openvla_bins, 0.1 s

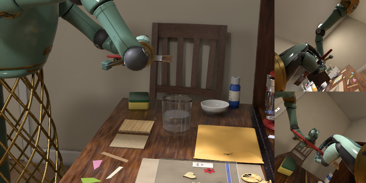R 13 -91 1129, 6 41 91, 17 -90 40, 1, tips 15 29 91, 16 47 92, 5 38 53. L -40 -92 1126, -21 64 -74, 10 77 63, 0, tips 15 -28 90, 16 -45 91, 6 -36 55. Camera 397, 0 -96 -27

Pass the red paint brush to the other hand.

128 128 128 128 128 128 12 128 127 127 127 130 128 128 128 128 128 128 128 128 128 128 0 128 128 128 128 128 128 128 128 128
